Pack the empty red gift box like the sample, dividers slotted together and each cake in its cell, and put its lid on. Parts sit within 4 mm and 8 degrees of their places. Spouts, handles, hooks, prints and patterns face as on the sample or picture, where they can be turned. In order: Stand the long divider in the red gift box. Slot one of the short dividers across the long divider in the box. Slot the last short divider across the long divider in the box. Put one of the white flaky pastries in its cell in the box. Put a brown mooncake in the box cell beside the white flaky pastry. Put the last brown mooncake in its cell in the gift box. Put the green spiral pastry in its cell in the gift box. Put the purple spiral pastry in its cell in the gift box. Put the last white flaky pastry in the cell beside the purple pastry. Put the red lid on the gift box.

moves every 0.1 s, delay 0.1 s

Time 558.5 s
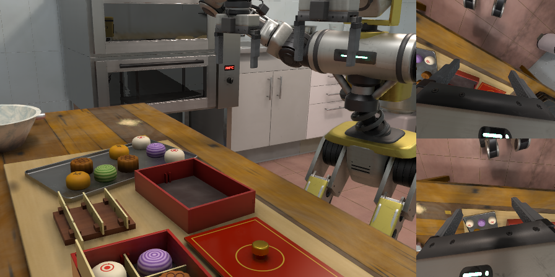C517 R518536535500600500572500430110e505494604 L559526473499600500572500430110e625489450

hold
B503500504
B511500516
B523501531
L500501498 B535501546
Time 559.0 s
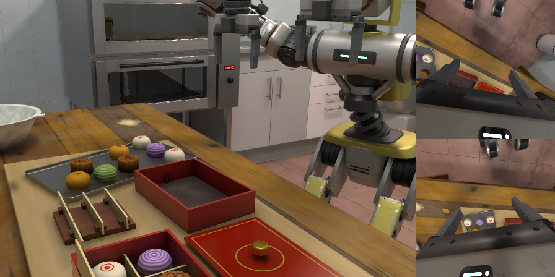C517 R517536530500600500574500432110e503494601 L560526470499600500574500432110e626489449

B544502558
R500500498 B549503567
B553504572
L501500499 B554504573
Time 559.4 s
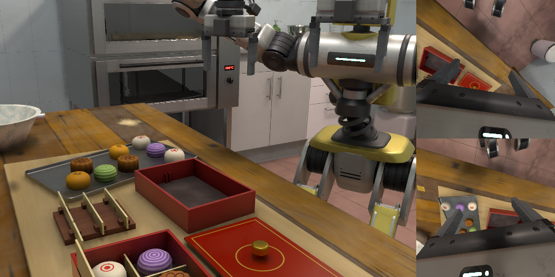C517 R511536503500600500583500444110e486494569 L563526450499600500583500444110e632489439

B553503571
B548503565
B541502556
B532502544
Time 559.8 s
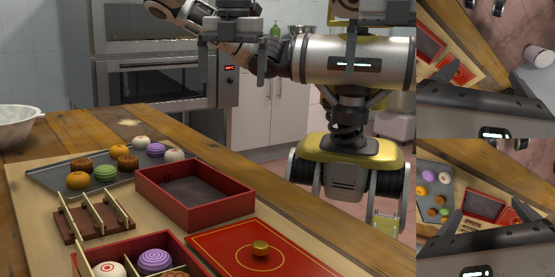C517 R511536464500600500593500463110e472494524 L573526423500600500593500463110e643489427

B521501530
B510500514
R499500502 L499499502
hold
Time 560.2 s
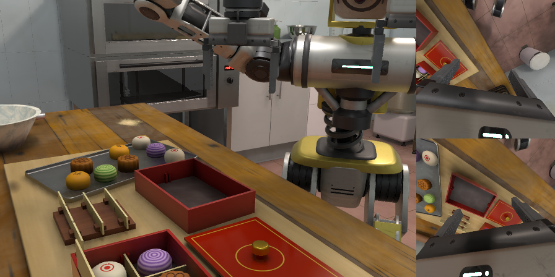C517 R514536447500600500596500472110e470494502 L579526412499600500596501472110e649489422

L499500500
R501500500
hold
hold
hold
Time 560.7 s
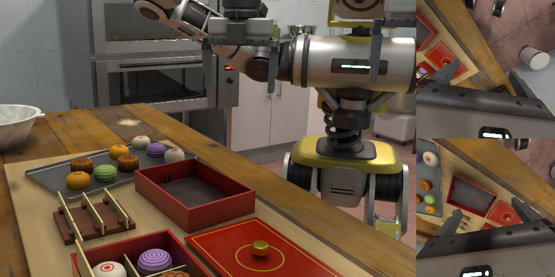C517 R514536448500600500596500472110e469494503 L578526412500600500596500472110e648489423

R500496500e500496500 L500496500e500496500
R500489500e500489500 L500489500e500489500
R500484500e500484500 L500484500e500484500
R500485500e500484500 L500485500e500484500
R500491500e500490500 L500490500e500490500
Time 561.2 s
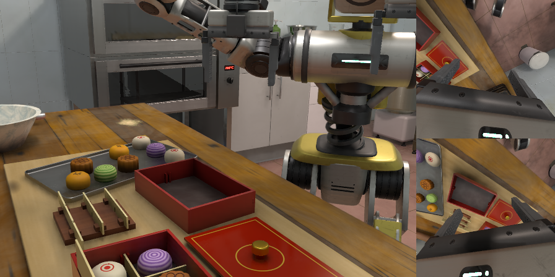C517 R514532448500600500596500472110e470490503 L579522412500600500596500472110e648485423

hold
L500500500
hold
hold
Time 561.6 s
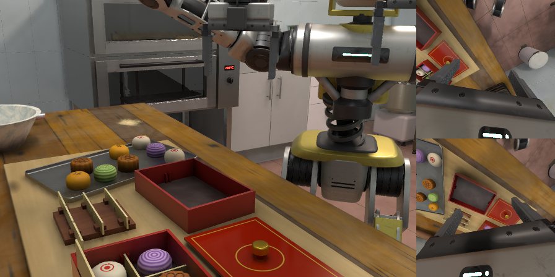C517 R514530448500600500596500472110e469488503 L578520412500600500596500472110e648483423

R490505495500509500460
R480511489500518500460
R472516486500524500460
R470518484500527500460
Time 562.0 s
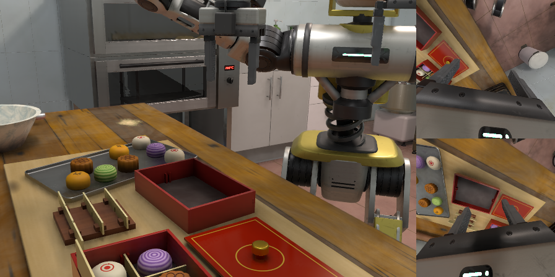C517 R508533445500600500590500456070e469490503 L578520412500600500596500472110e648483423

R469518484500529500460e496507501
R468518484500529500484e497506500
R469518484500528501500e497506500
R469519484500528501500e498506496
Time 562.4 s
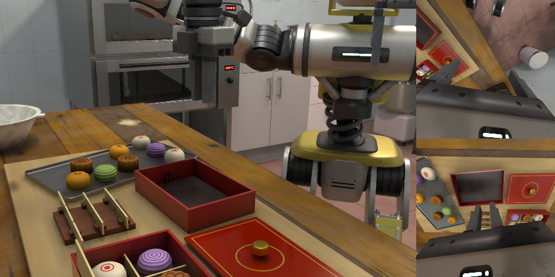C517 R497540439500600500568500426019e467493504 L578520412499600500596500472110e648483423

R469518483499528500500e499505495
R469518483499528500500
R469518484500528500500
R469518484500528501500e498511489
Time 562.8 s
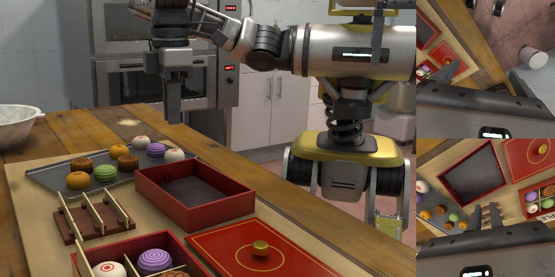C517 R483548432500600500532500405019e466496502 L578520412500600500596500472110e648483423

R469518484500528501500
R469518484500528500500
R469518483499528500500
R469518483499528501500
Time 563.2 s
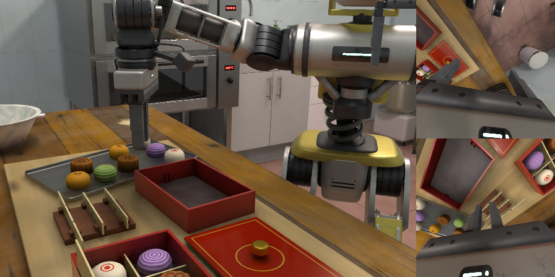C517 R468556424501600501485501401019e466499496 L578520412500600499596500472110e648483423

R469518484500528501500e502514482
R469519484500528500500e504513480
R469520484500528500500e506512479
R470520484499528501500
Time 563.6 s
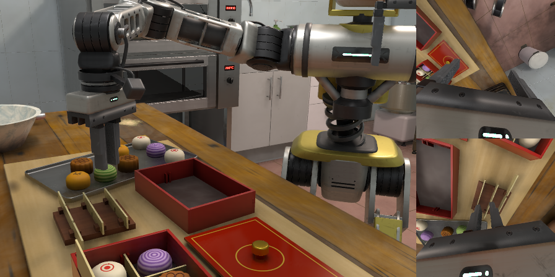C517 R455564417501600501446501416019e467504489 L578520412500600500596500472110e648483423

R472523485499528501500
R475524486500527500500
R482522490500522500500
R490519494500516501500
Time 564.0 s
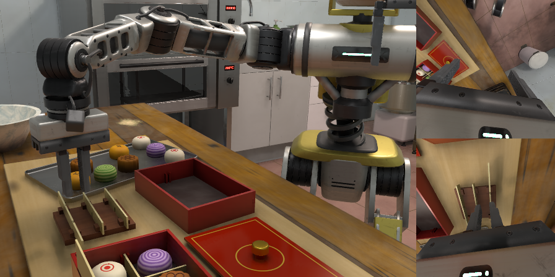C517 R444574411501600501418501443019e471511478 L578520412500600500596500472110e648483423

R495511498499508501500
hold
hold
R500499500500500500500
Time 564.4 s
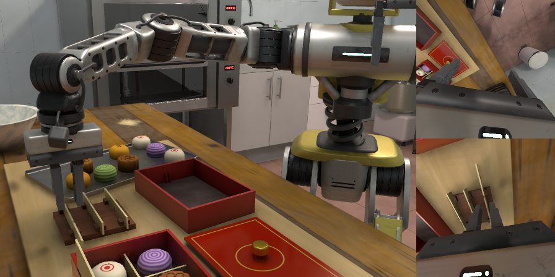C517 R442578410500600500412500452019e472514475 L578520412500600500596500472110e648483422

R500500500
hold
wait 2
R500510500
R500519500
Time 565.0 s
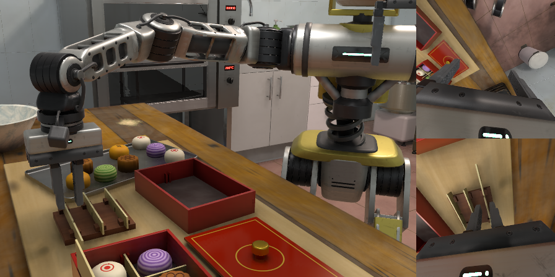C517 R442578410500600500412500453019e473514475 L578520412500600500596500472110e648483422

R500521500
R500516499
R500509500
hold
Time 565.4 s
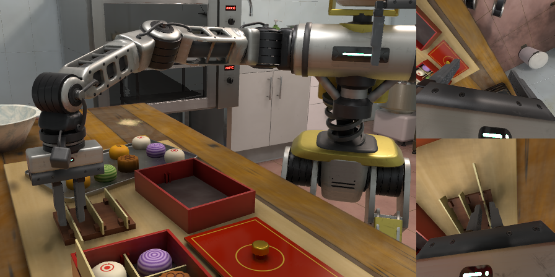C517 R442586410500600500412500453019e473518474 L578520412500600500596500472110e648483422

hold
R500500500500500500481
hold
hold
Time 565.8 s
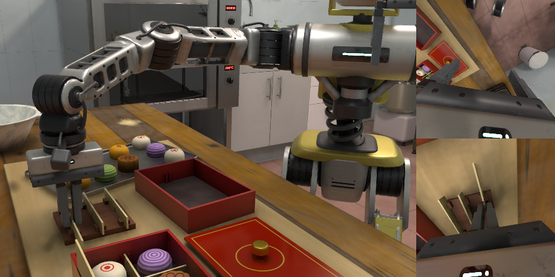C517 R442587410500600500412500453002e473518474 L578520412500600500596500472110e648483423

hold
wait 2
R500489500
R500478500
R502470501
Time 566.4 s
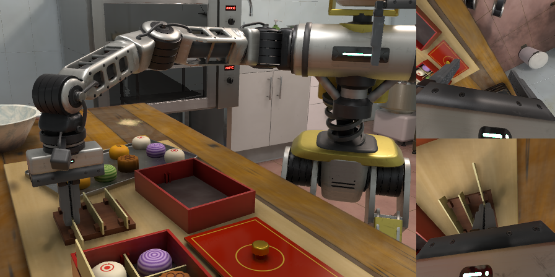C517 R442586410500600500412500452002e473518474 L578520412500600500596500472110e648483423

R507469504500501500500
R519476511500502500500
R531485518501502500500e488478531
R540493524501502500500e485489535
